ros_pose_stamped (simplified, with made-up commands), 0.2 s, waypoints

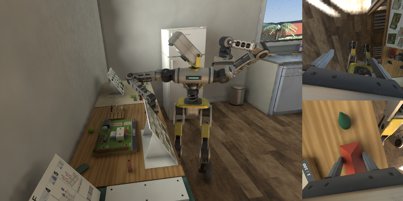R 201 -323 814, -25 -6 -97, -25 97 0, 58. L 289 182 1208, 0 0 -100, 0 -100 0, 110. Base. Camera 1501 10 1540, -89 -23 -39, -23 97 -5
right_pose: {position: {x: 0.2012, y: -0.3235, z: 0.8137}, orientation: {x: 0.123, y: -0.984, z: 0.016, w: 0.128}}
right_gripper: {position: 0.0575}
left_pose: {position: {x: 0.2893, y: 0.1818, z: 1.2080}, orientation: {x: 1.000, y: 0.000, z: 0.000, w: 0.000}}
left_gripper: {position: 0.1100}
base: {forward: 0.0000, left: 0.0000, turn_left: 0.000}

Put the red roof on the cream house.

right_pose: {position: {x: 0.2054, y: -0.3413, z: 0.8318}, orientation: {x: 0.057, y: -0.990, z: 0.007, w: 0.129}}
right_gripper: {position: 0.0475}
left_pose: {position: {x: 0.2892, y: 0.1817, z: 1.2081}, orientation: {x: 1.000, y: 0.000, z: 0.000, w: 0.000}}
